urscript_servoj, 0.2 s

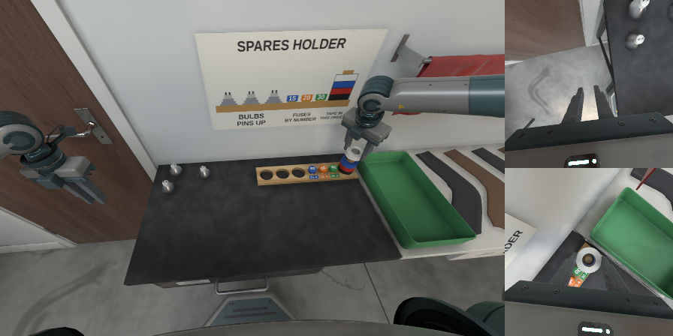R joints 104 56 -117 110 -104 80 -65, 600 -412 923, 16 -26 -95, -86 -51 0, 58. L joints 85 78 -91 120 86 -84 40, 467 445 913, 1 -1 -100, -4 -100 1, 26. Torso joints 702. Base. Head -4 50. Camera 132 -5 1423, 64 -4 -77, -7 -100 0
servoj([1.8230, 0.9728, -2.0497, 1.9158, -1.8228, 1.3905, -1.1361]) # right
rq_move(140) # right
servoj([1.4756, 1.3577, -1.5890, 2.1010, 1.4956, -1.4668, 0.7064]) # left
rq_move(204) # left
set_torso([0.702])
set_base([0.000, 0.000, 0.0000])
set_head([-0.0687, 0.8715])

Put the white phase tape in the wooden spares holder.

servoj([1.8144, 0.9727, -2.0517, 1.9138, -1.8301, 1.3840, -1.1339]) # right
rq_move(148) # right
